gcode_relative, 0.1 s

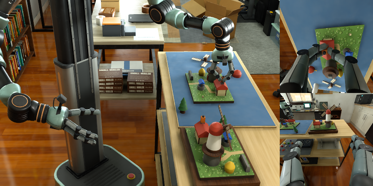R 461 -328 190, 65 70 -29, 74 -67 3, 126, tips 0 -75 146, 12 74 147, -12 74 147. L 504 342 115, 8 10 -99, -77 -62 -13, 3, tips 0 10 144, 12 -7 145, -12 -14 147. Base. Camera 1186 -832 862, -60 59 -53, 70 72 0

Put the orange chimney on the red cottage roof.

T2 G91 G1 X-0.1 Y-0.1 Z-1.7 A0.0 B0.0 C0.0 S0.0
